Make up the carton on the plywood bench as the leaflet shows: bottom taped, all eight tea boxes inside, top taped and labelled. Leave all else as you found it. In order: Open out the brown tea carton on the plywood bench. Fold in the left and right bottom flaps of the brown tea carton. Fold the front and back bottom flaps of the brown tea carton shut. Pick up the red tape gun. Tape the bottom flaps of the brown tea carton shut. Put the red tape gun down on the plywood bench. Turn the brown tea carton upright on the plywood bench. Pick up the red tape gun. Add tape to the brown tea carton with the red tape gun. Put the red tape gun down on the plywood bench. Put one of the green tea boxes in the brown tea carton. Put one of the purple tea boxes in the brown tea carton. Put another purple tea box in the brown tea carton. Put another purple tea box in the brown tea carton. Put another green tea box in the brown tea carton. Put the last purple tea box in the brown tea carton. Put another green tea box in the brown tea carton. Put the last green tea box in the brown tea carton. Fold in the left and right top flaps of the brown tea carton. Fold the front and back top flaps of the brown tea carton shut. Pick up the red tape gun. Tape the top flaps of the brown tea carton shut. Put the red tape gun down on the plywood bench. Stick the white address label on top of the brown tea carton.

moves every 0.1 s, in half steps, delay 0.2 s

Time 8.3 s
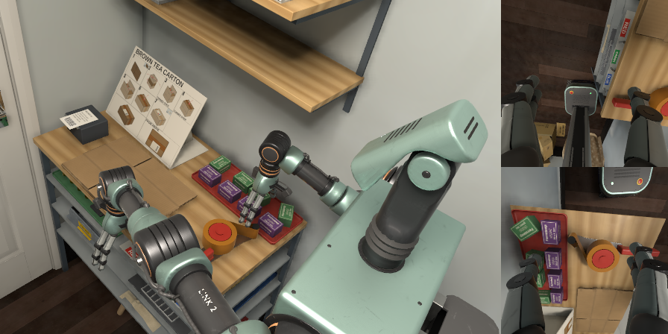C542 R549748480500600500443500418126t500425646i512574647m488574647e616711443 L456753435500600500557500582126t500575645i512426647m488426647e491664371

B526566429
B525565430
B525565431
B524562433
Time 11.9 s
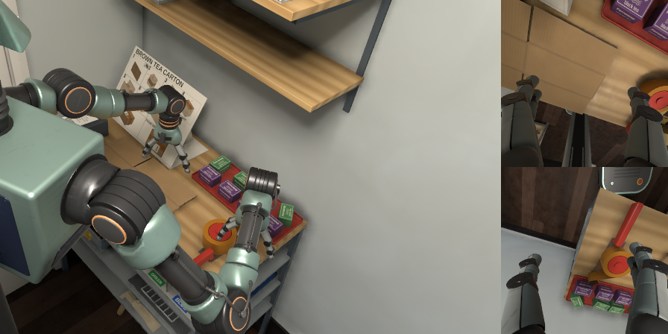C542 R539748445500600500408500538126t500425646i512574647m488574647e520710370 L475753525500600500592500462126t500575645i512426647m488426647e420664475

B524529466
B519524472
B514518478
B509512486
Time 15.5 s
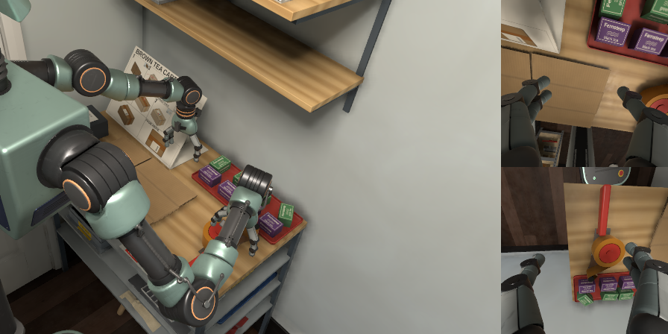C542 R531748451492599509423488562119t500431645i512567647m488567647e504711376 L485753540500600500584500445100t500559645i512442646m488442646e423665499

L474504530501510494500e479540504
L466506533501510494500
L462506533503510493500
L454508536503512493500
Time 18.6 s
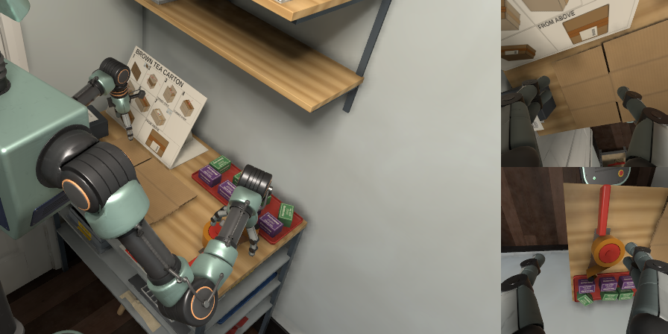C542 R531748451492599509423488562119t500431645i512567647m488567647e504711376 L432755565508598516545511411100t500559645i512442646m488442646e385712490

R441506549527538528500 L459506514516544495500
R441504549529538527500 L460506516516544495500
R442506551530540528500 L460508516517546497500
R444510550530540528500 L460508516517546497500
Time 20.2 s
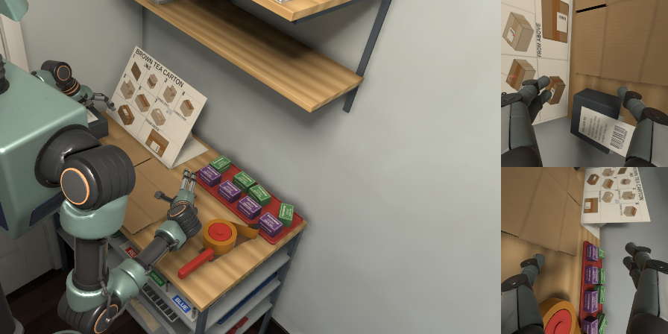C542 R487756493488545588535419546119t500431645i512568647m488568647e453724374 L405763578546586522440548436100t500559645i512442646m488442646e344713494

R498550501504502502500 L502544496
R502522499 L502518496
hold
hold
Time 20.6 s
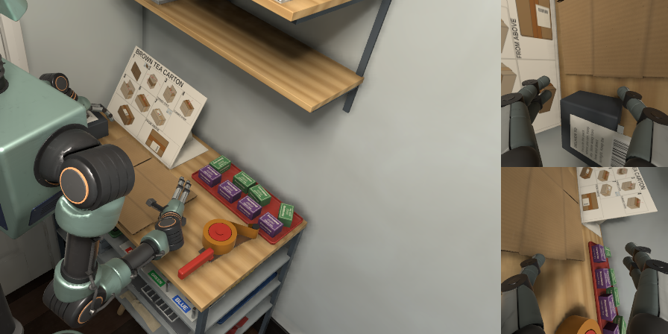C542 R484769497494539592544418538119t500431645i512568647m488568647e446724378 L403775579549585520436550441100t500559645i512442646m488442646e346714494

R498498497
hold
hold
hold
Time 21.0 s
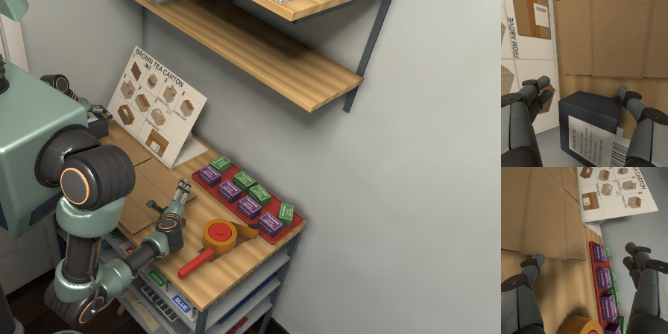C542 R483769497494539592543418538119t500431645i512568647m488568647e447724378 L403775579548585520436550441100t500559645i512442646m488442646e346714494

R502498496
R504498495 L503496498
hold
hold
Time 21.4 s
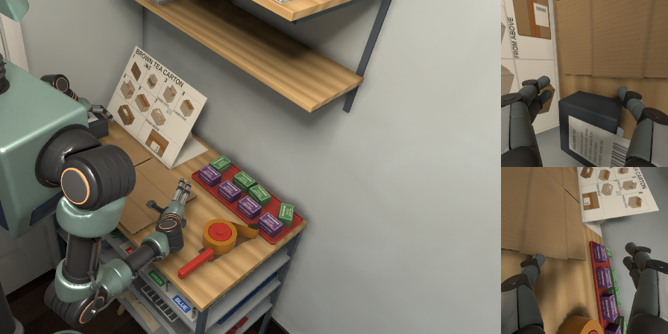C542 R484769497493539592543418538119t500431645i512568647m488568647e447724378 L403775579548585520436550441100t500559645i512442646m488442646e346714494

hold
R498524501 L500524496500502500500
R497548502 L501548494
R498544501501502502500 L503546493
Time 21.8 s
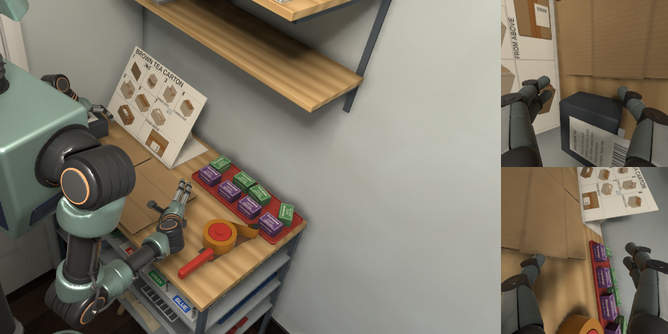C542 R484770497493539592543418538119t500431645i512568647m488568647e447724378 L404776579548585520436550441100t500559645i512442646m488442646e346714494

R500528500 L502526496
R499512498 L501510497503500501500
R498504497
hold
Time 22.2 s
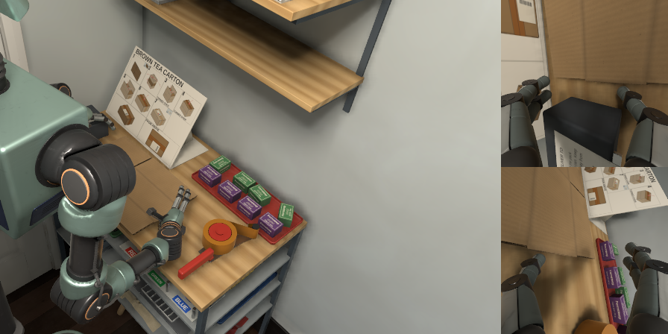C542 R484778497494538592544418537118t500432646i512568647m488568647e449725381 L404784579548585520436550442100t500559645i512442646m488442646e350714494

hold
R500504500t500496499 L501506497t500502500
R500506500t500495499 L501508497
hold
R500506500499500498500t500493499 Lt500503500
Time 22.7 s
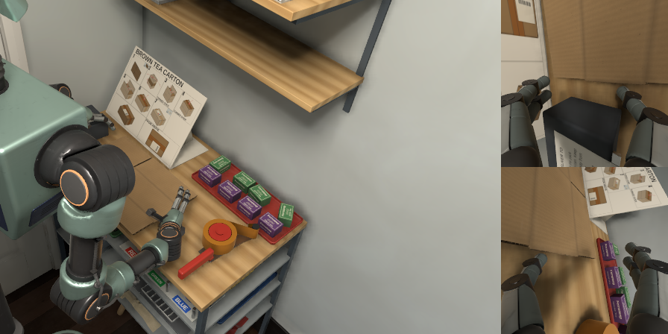C542 R484779497494539592545419537116t500434646i512568647m488568647e449725381 L404784579548585520436550442099t500558645i512442646m488442646e350714494

Rt500492498 L500508500
Lt500504500
Rt500490497
R499504503t500489497 L501508497t500504500
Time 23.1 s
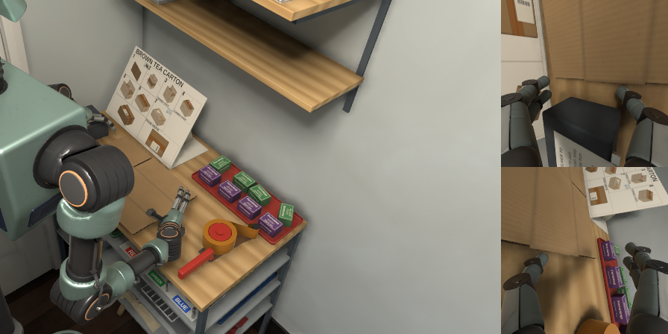C542 R483779497494539592545419538115t500435647i512568647m488568647e449725381 L404784578548585520435550442099t500557645i512442646m488442646e351714495

R494500506t500488496 L505506492t500504500
R489498509 L510506489t500505500
R489500509t500489496 L511504488
Rt500490496 L509502487
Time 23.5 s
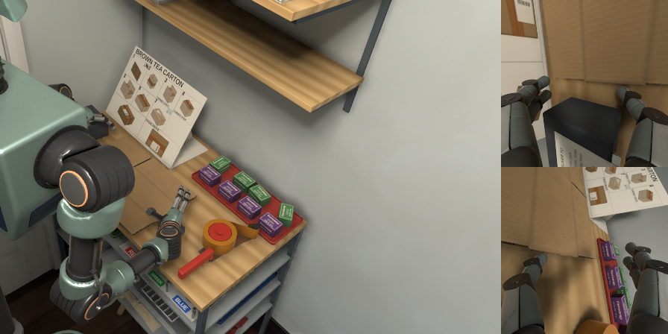C542 R483778498494539592544419538117t500433646i512568647m488568647e449725382 L405784578547586521435550442099t500558646i512442646m488442646e350714494

L504492491
L503480493498500497500
Rt500491497 L504462495497500495500t500501499
L503452493494500494500
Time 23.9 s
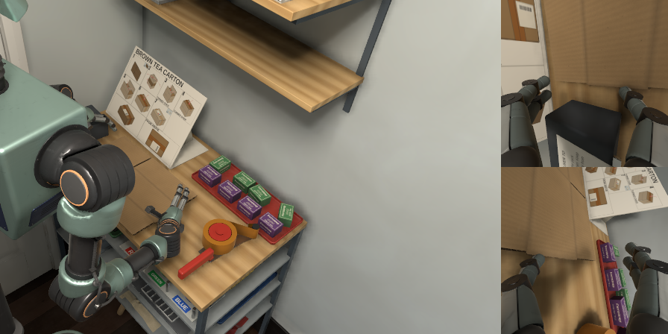C542 R482778499494539592544419538120t500431645i512568647m488568647e448725382 L406783577547586521435550443103t500562646i512442646m488442646e350715493

L506444491493500493500t500498500
L508440490492500491500t500497500
L511436488490500492500t500496500
L516438485489498490500t500495501
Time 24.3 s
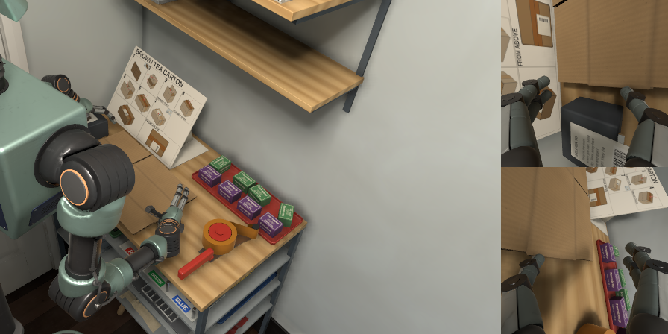C542 R482778499494540592544419538120t500430645i512568647m488568647e448725382 L406773577551584517436550442105t500564645i512442646m488442646e347714493

R498504497501500502500t500492498 L522438482490496488500
L524438475488494489500t500496501
L528438473488492489500t500496501
L526444474490490488500
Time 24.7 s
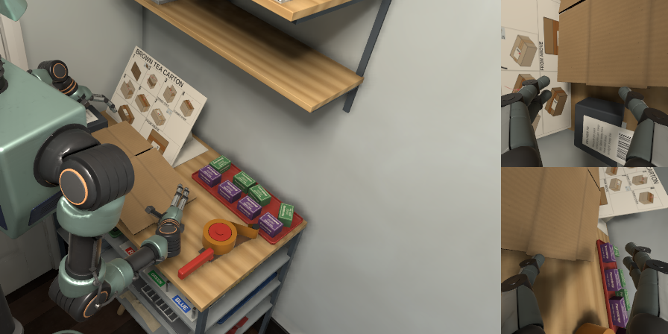C542 R483778498493540591543419539120t500430645i512568647m488568647e448725382 L408760575555583513438551440101t500560645i512442646m488442646e343712495

L517466482492492491500
hold
Lt500501500
Rt500493498
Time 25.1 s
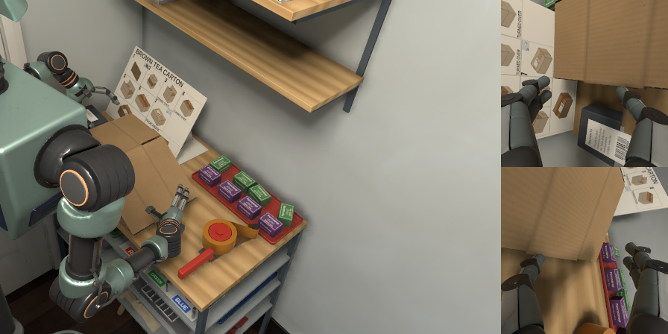C542 R483778498493540592544419538120t500430646i512568647m488568647e448725382 L411750572559580511444550434098t500557646i512442646m488442646e341712495

L507496493498498497500t500502500
R496504498 L521470484491498489500t500502500
R497504495t500493497 L537444472485498484500t500503500
R498502497 L549432462481498481500
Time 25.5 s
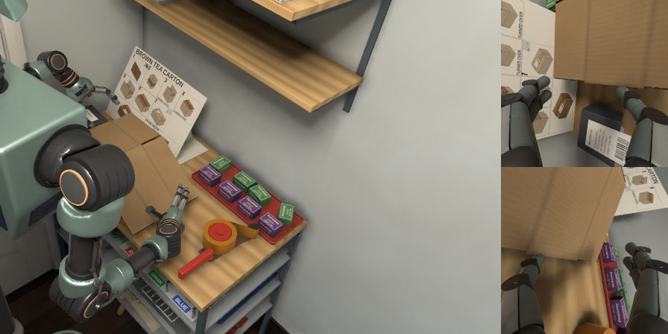C542 R483778498493540591543419539120t500431646i512568647m488568647e448725382 L412750572559580510444550434098t500557646i512442646m488442646e341712495

R498500497 L555436456481496481500t500503500
L559442451483496480500
R498498497 L561448447484496482500
R496496498 L565456445484496482500t500503500
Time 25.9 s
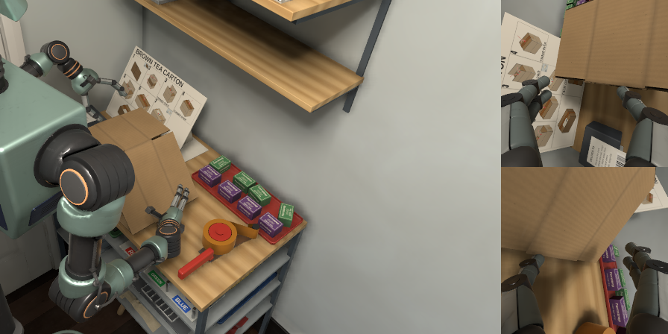C542 R483778498493540592543419538120t500430645i512568647m488568647e448725382 L421735565569573501451548427099t500558646i512442646m488442646e342711497

R497494499 L568462443485494481500
R497492499t500496499 L569470440486494478500
R499490498t500498500 L568480438487496480500
R501488497t500501501 L569488437487496480500
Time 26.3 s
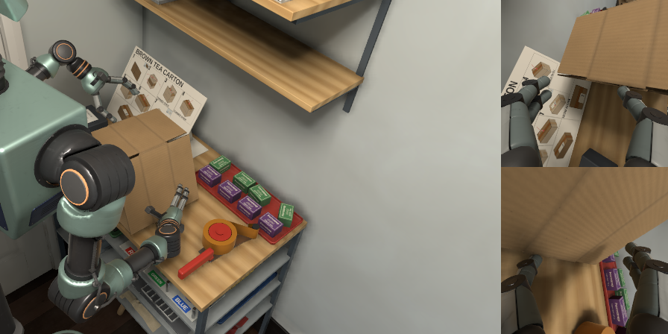C542 R483777498494540592543418538123t500427644i512568647m488568647e448724381 L433727555576565496457545422100t500559646i512442646m488442646e348714494

R502488496t500504502 L566494439488494481500
Rt500506502 L539498461494496487500
R499496498t500505502 L515498483
Rt500504501
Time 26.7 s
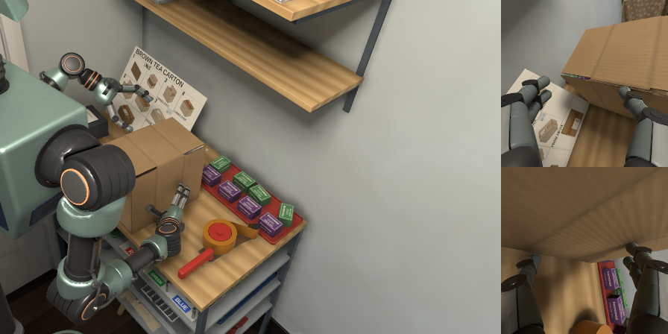C542 R483775498494539592544419538126t500425644i512568647m488568647e447724381 L447723543584553493466543416102t500560646i512442646m488442646e356719485

Lt500500499
hold
Lt500499499
Lt500499500
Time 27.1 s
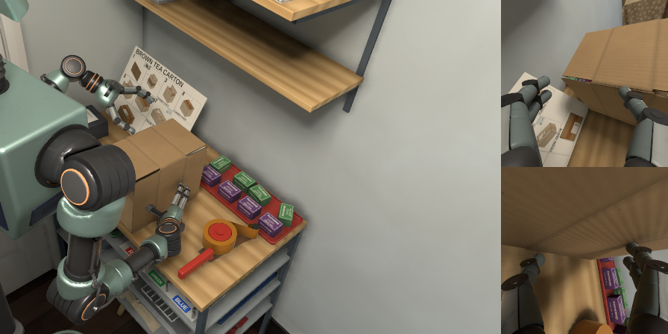C542 R483775498494539592545419537120t500430646i512568647m488568647e447724380 L449723541586551493467543416102t500561645i512442646m488442646e357720483

R495498503 L496504505498502497500
R487498513499502498500 L488514522496506490500t500499501
R485498517 L482534528495506489500
R489498512 L487560517
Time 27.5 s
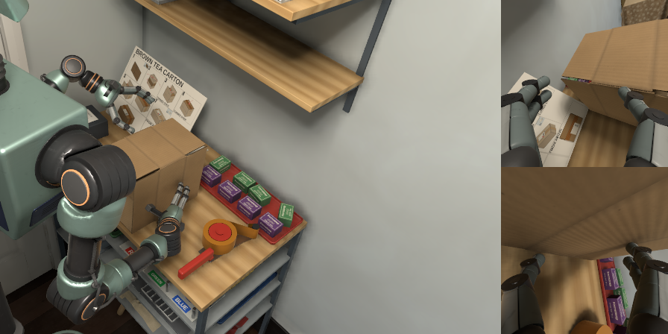C542 R483775498494539592545419537120t500431646i512568647m488568647e447724381 L449723541586550492467543416101t500560645i512442646m488442646e357720484

L497576502
L502586492
L502590489
Ri500498501 L500590493
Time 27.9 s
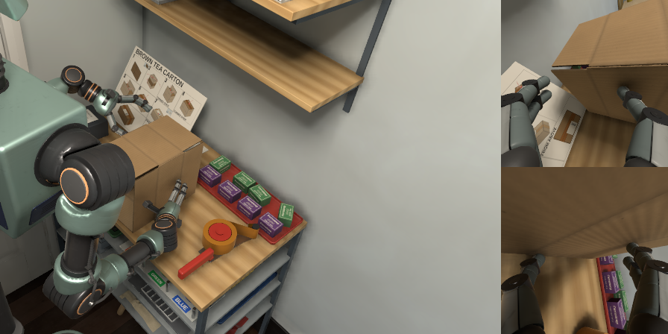C542 R481775501495540592545419537120t500431646i512569646m488568647e445724383 L447737546588546488467542416100t500558646i512442646m488442646e355719485

L500590496t500501500
Ri500498500 L501588497t500502500
R497486502502498499500 L502570496
R497458502 L507536493t500504500
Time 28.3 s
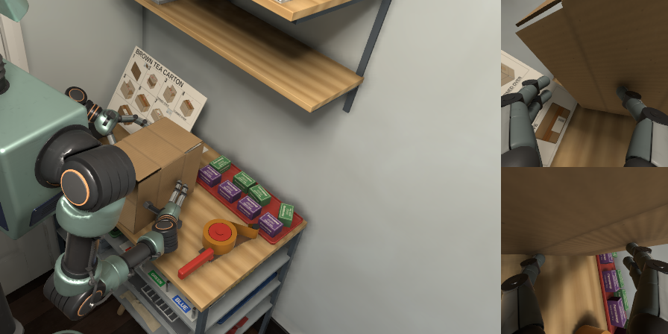C542 R481775500495539592545419537120t500431646i512569647m488568647e445724383 L446754545588546488466542416098t500557646i512442646m488442646e357720483

R497434499 L515512486t500505500
R503422493 L527504476501498497500
R510420489500500500500 L539502464t500506500
R515422486500502500500t500501500i500498501 L550500456
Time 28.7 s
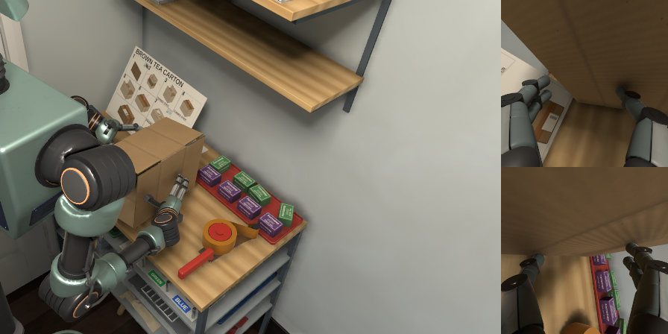C542 R481768500495539592545419537120t500430645i512568646m488568647e443724381 L446764545588546487465542416098t500556646i512442646m488442646e359720483

R520430483 L557500452500500500500t500506499
R526438477502502499500t500501500i500496502 L564500448
R527448476 L561500447t500504499
R524458478t500502501i500498501 L553498450499500498500
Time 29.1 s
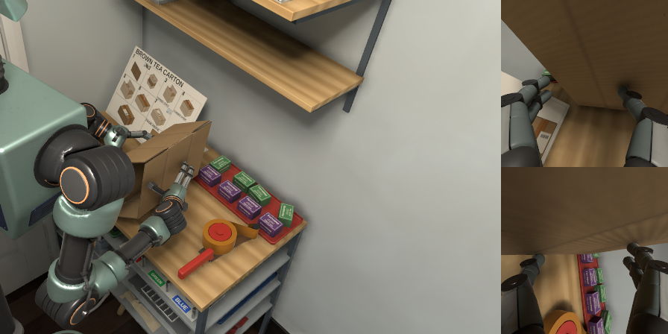C542 R485750496496539592545419537120t500430645i512569646m488568647e443723377 L457764536588546486464542417101t500560646i512442646m488442646e365722478

R518478487503502501500t500504502i500501500 L539498464
R508512495504504502500t500505502i500502499 L512496490t500507499
R503544501t500506502 L487496513t500507499
R501564502 L474498526
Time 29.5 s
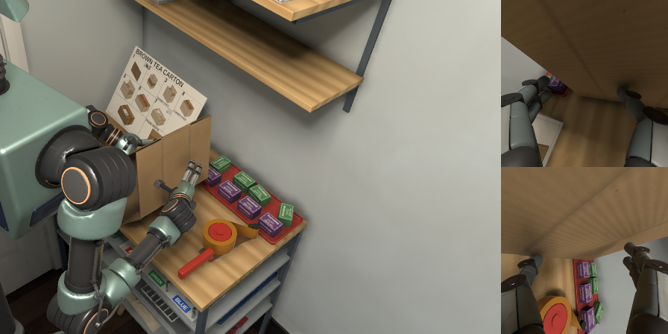C542 R490744491496541591544419538122t500428645i512567647m488568647e451723370 L466764529587547486463543418099t500558646i512442646m488442646e372723472

R501570497 L472498527499500498500
R499574498 L476498522t500501500
R499560498 L484496515
R499532498t500499500 Lt500499500
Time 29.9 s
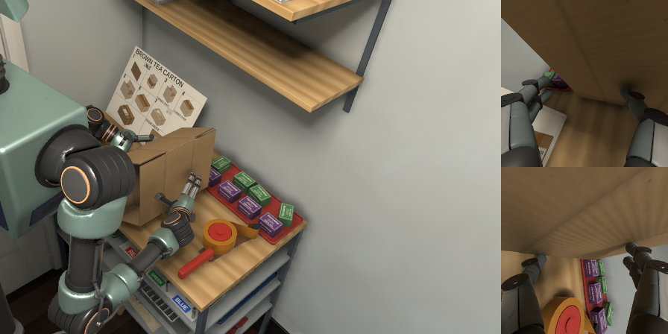C542 R491758491497539592545419536118t500433646i512568646m488568647e451723370 L461764534588545485464543417104t500563645i512442646m488442646e369722475

L499498498t500498501
Rt500498500 Lt500497501
Ri500499501 Lt500496501
R496496498498500504500t500498500 L501484497
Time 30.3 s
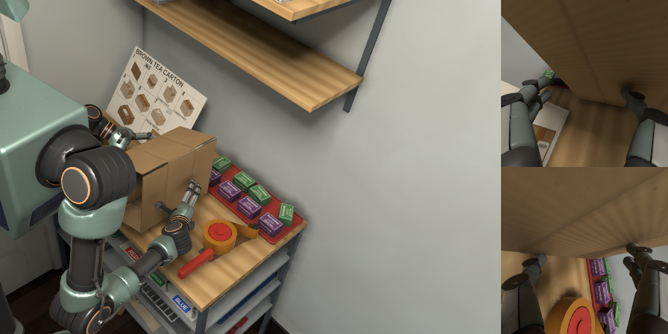C542 R491764491498539592546419536118t500433646i512568646m488568647e451723372 L459764536588546485464543417104t500563645i512442646m488442646e368722478

R497492495491496513500t500498499 L496456498499500498500t500497500
R495488492486492523500t500497499 L495438496498500497500t500497500
R495482489482492528500 L496440493
R496480486480492529500t500498499 L496452490498500497500
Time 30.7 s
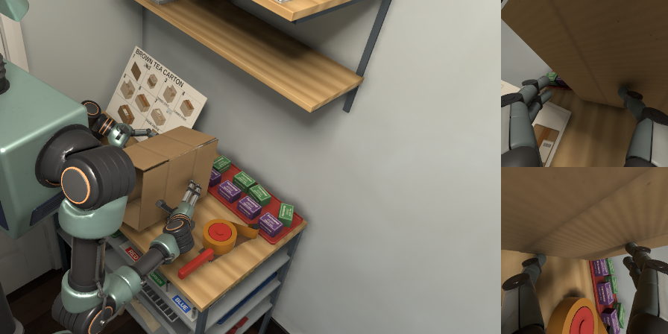C542 R491763491493542590550423540119t500432646i512567647m488568647e453723371 L458758536588545485464543417101t500559646i512442646m488442646e367722477

R496480486481492531500 L496460490500502496500
R494480487481492531500 L499466491500502496500
R494476490483492532500 L499470491t500501500
R494476490484492531500i500500499 L499474491498500497500
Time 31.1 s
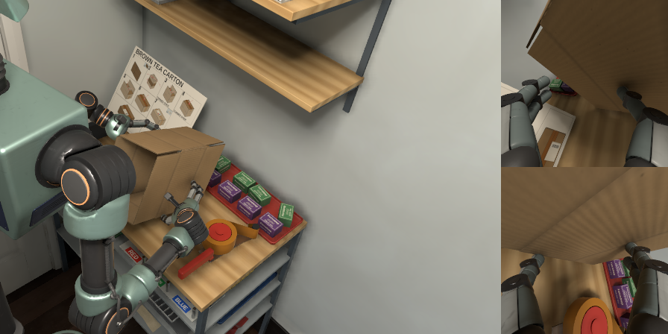C542 R490760488478551583563442552120t500430645i512567647m488568647e461723371 L458749535589543484464543417099t500558645i512442646m488442646e365722476

R495478489484494531500 L499476491498502497500
R495480489484494531500t500501500 L501478490498502497500
R495482489484494531500 L501480490498500497500
R495484489485496533500 L499486491498500497500
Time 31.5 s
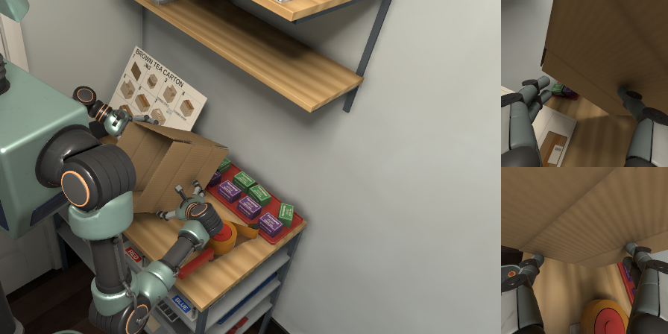C542 R488756486462554575571466561121t500430645i512568646m488568647e470723372 L457744533589542482463543417100t500559645i512442646m488442646e364722476

R494488490484496534500 L500488493498502497500
R495492492485498533500 L500494493
R496496490485498533500i500499501 L501496494500500496500
R496500490485500533500t500500501 L501500494500500496500
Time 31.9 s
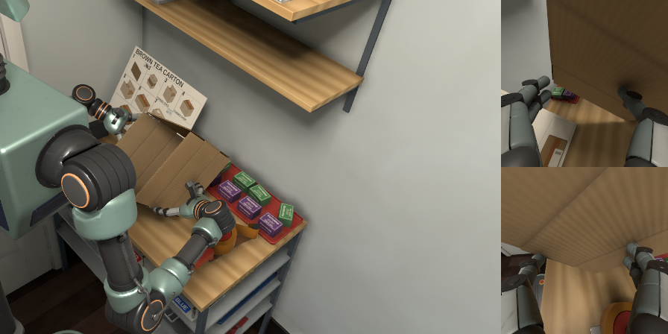C542 R487753483447551567575492566120t500431645i512569646m488568647e478722375 L458741532590540480463543417100t500559645i512442646m488442646e363723476

R497502492485500533500 L501502494498502497500t500501500
R497504492485500533500 L503506493
R497510492485502533500 L503512493498500497500
R496514493484502531500i500498501 L503518493498500497500
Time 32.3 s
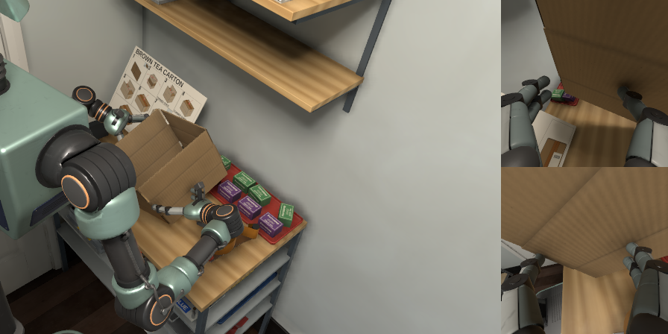C542 R487753482436545562574515565120t500431646i512569646m488568647e482722378 L458741531590538479463543418100t500559645i512442646m488442646e363723475

R496518493484502531500 L502522496t500501501
R497522495484504534500 L502524496498502497500
R497526495484506534500 L505528497
R498526497487504527500 L505530497501500497500
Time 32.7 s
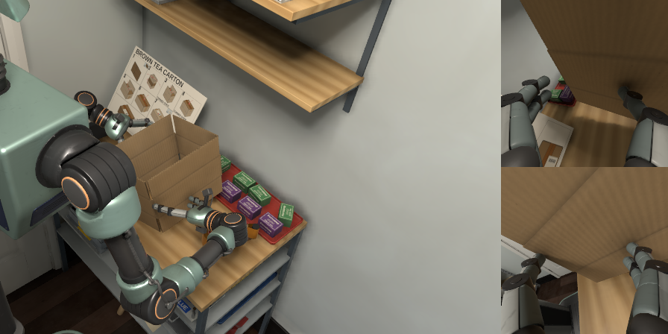C542 R487757480426534559567543560120t500431646i512569647m488568647e484721382 L459746530591536478463543418101t500560646i512442646m488442646e364723475

R496526498492502517500 L503528498501500497500t500499500
R500520496495500508500t500500499i500496501 L496520500
R505510490 L490508506
R513498483 L482500516
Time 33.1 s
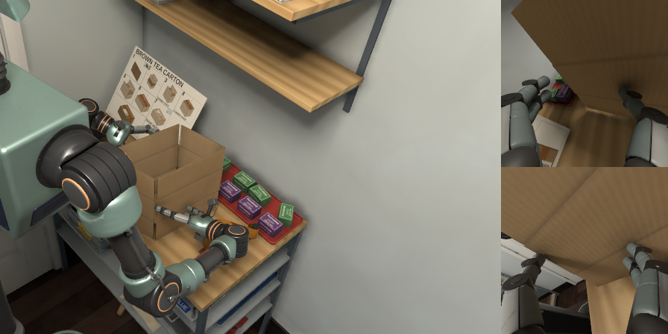C542 R487762479423526558560559554120t500431646i512570646m488568647e485722386 L460751530591534476463543418101t500560646i512442646m488442646e366722476

R521490473i500499500 L474490523t500500499
R525480480504500491500i500501499 L475484520495504503500
R527466497510496475500i500502499 L484478508484512512500
R527454513517494463500 L492474495476518518500
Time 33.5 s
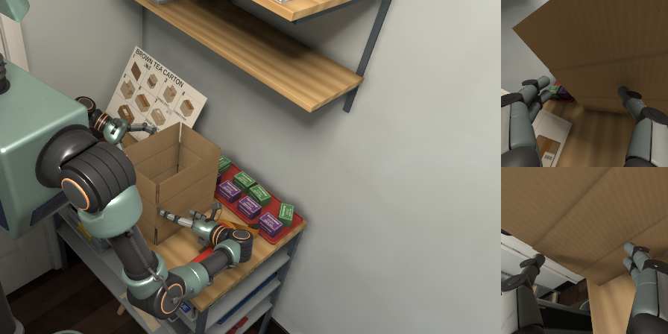C542 R491762475423526558560560553118t500431645i512566647m488568647e487721384 L456752534591534476463542418100t500559646i512442646m488442646e364722479

R529448520520494457500 L495474492473522522500
R526450519519494455500 L495474489473524522500
R525450517517492456500 L495472489475522520500
R524448516518494460500t500494500i500507500m500506500 L497466488478520518500
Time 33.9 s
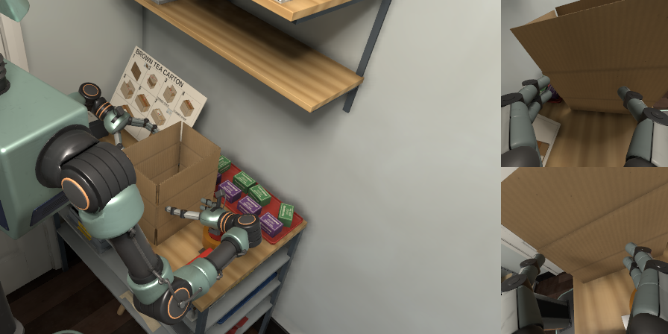C542 R496754478428537559570539561119t500431645i512567647m488568647e491719380 L454747533583539461449525418101t500559645i512442646m488442646e367718487

R520440516516494466500 L500454488485516517500
R511432514512496474500i500505500m500505500 L502440489492510514500
R503418512509498485500 L502424489499504510500
R495410508507498496500 L502418489504500510500
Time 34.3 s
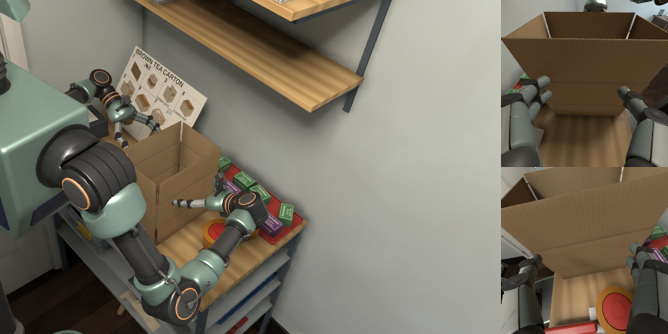C542 R502741482439551561573506568126t500426645i512574646m488573647e495716378 L454739531570543442435503424101t500559645i512442646m488442646e373713494

R490400506506498501500 L505412490505500508500
R490418506 L505426492506500506500
R494458502 L502460496
hold
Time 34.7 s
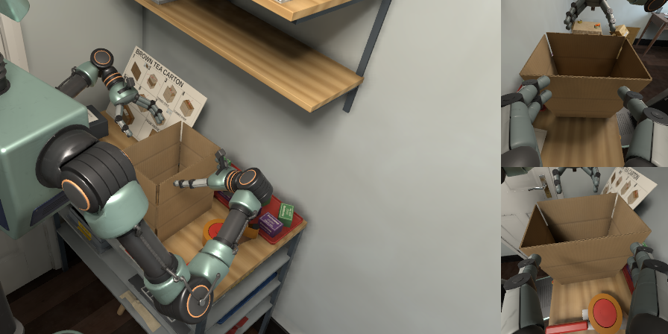C542 R502725484441551563573500569126t500425645i512574646m488574647e502713378 L455724529566548443435500424101t500559645i512442646m488442646e376712495

R497498499
hold
L498498497500500500500
hold
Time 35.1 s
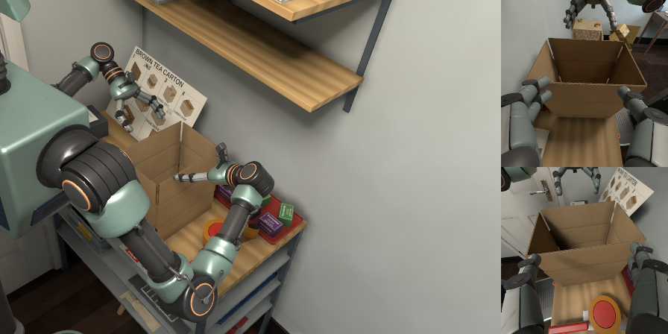C542 R501719485441550563573501569126t500425645i512574646m488574647e504712378 L455719529566550444435501424101t500559645i512442646m488442646e377711496

R494498499
L497500499
hold
hold
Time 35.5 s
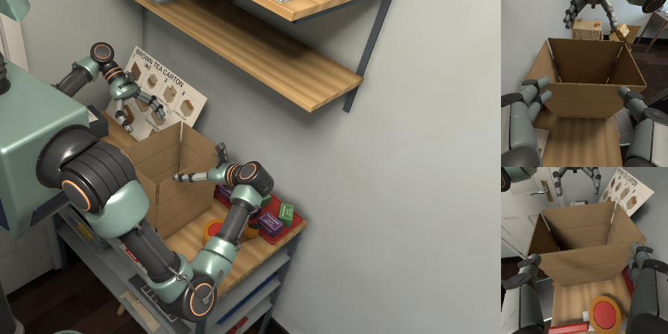C542 R501719485440550563573501569126t500425645i512574646m488574647e503712379 L455719528566550444435501424101t500559645i512442646m488442646e377711496

hold
R479486523501490494500 L519486478507502500500
R462478548501482487500 L542478457514506500500
R457484556500482486500 L546484452515506502500
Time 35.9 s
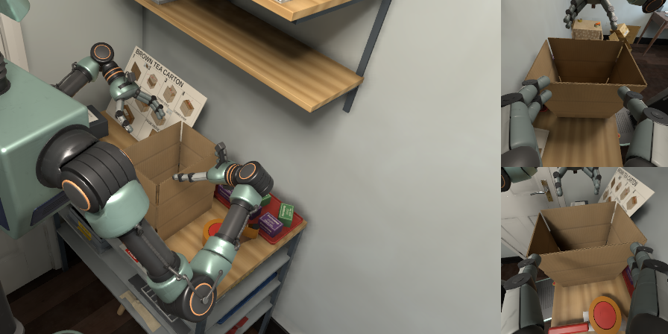C542 R501719485440551562572500569126t500425645i512574646m488574647e503712379 L455719528566551444435501424101t500559645i512442646m488442646e377711496

R464500544496484486500 L536502463514506503500
R473524529493490485500 L523526473513504506500
R481542515493494488500 L512542481511502507500
R496538498496498493500 L497536495506500506500
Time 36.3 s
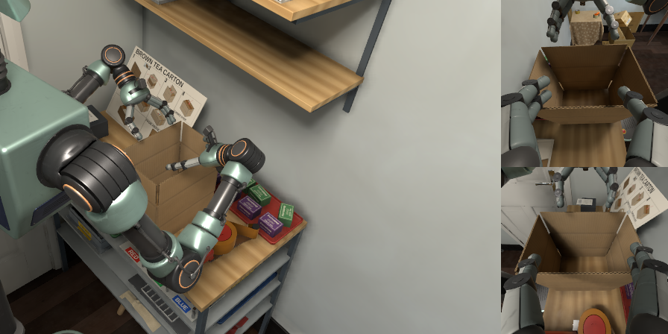C542 R493718495438556555563495577126t500425645i512574646m488574647e494717399 L464717520563557447432507427101t500559645i512442646m488442646e387712489

R514524484498500497500 L481524512
R538520467 L459518533
R553524452 L443524545
R554538451 L442538546
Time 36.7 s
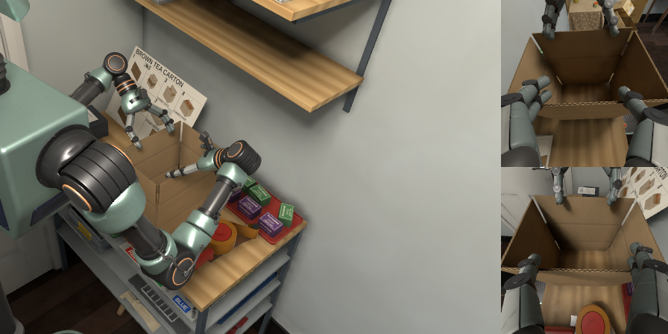C542 R494725495440561551561494579126t500425645i512574646m488574647e491719402 L463725520560561449431508428100t500559645i512442646m488442646e387713486

R549550457 L450548541
R532542473t500500501 L468542527
R515524486 L482526513
R498492501503500501500m500499500 L499492498500500496500
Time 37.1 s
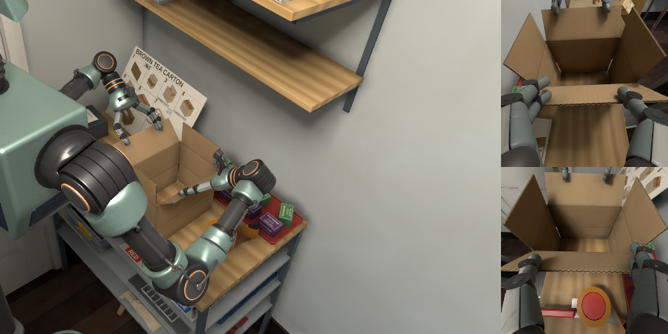C542 R504733486440562551561494579126t500425645i512574646m488575646e499715391 L452733530560562449431507428100t500559645i512442646m488442646e378713493

R485462510505500504500 L511464488498500494500t500500501
R481448515505500504500m500499500 L515448483498500494500
R479442516506500506500 L519440481496500493500
R472436520508500509500 L524436475494502490500
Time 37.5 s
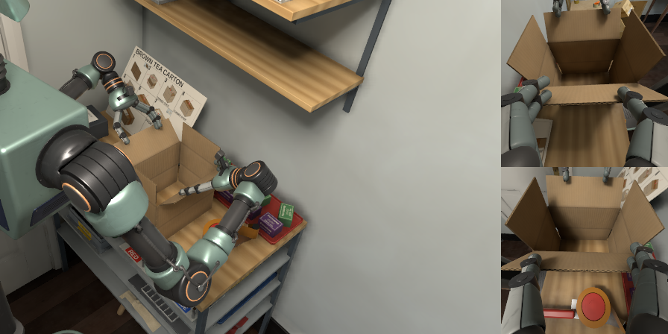C542 R503730487439559552561494579126t500425646i512574646m488573647e500715389 L453730529561560448431508428101t500559646i512442646m488442646e377713493

R467434523510500512500m500501500 L527436471490502488500
R476458515t500500499 L518458479492500491500
R489482505504500502500
L499496498
